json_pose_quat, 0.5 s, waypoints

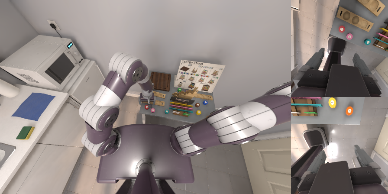R 173 -529 239, 0 0 -100, 0 -100 0, 94. L 350 -12 230, 0 0 -100, 0 -100 0, 94. Base. Head 0 60. Camera 8 -1 922, 50 0 -87, 0 -100 0
{"right": {"position": [0.173, -0.529, 0.239], "rotation": [0.001, -1.000, 0.000, 0.001], "gripper": 0.094}, "left": {"position": [0.350, -0.012, 0.230], "rotation": [0.001, -1.000, 0.000, 0.001], "gripper": 0.094}, "base": [0.000, 0.000, 0.000], "head": [0.001, 1.047]}

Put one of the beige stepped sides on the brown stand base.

{"right": {"position": [0.174, -0.530, 0.239]}, "left": {"position": [0.350, -0.013, 0.230]}, "base": [0.041, -0.131, -0.130]}
